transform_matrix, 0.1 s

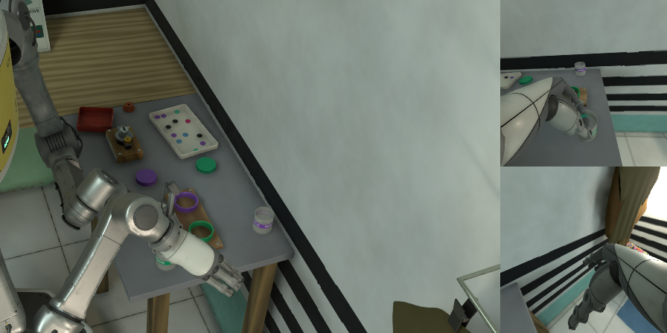R 570 -242 1014, 32 38 -86, 77 -64 0, 104, tips 9 -10 133, 25 112 135, 7 113 135, -11 113 131. L 475 -64 861, 32 -38 -87, -77 -64 0, 2, tips 17 -37 122, 19 -63 124, 7 -48 69, -11 -46 61. Camera 455 -1177 2162, 12 73 -67, 99 -6 12
right matrix: 0.556 0.767 0.322 0.570 0.663 -0.642 0.385 -0.242 0.502 0.000 -0.865 1.014; gripper: 0.104; thumb: 0.009 -0.010 0.133; index: 0.025 0.112 0.135; middle: 0.007 0.113 0.135; ring: -0.011 0.113 0.131
left matrix: 0.554 -0.768 0.322 0.475 -0.666 -0.641 -0.383 -0.064 0.500 -0.002 -0.866 0.861; gripper: 0.002; thumb: 0.017 -0.037 0.122; index: 0.019 -0.063 0.124; middle: 0.007 -0.048 0.069; ring: -0.011 -0.046 0.061

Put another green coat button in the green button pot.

right matrix: 0.556 0.767 0.322 0.570 0.664 -0.642 0.383 -0.242 0.501 0.001 -0.866 1.014
left thumb: 0.017 -0.036 0.122; index: 0.019 -0.064 0.124
